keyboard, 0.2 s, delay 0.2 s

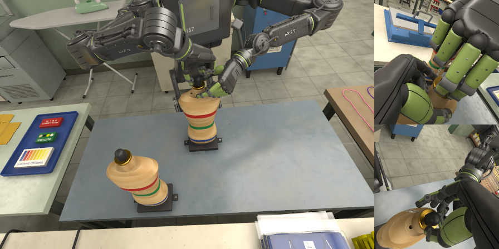R -11 371 471, -1 100 1, 75 0 67, 33, tips 15 23 124, 24 71 125, 6 70 126, -10 40 66, -21 39 60. L -4 412 472, -89 45 6, 6 0 100, 36, tips 15 -11 124, 15 -82 126, 6 -43 74, -10 -40 66, -21 -39 60. Base. Camera 738, -9 78 61, 99 11 0

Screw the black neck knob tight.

R> f1 k1 e7 x27 thumb 0 -4 -2 index -1 7 -1 middle 0 6 -1 little 0 0 -1
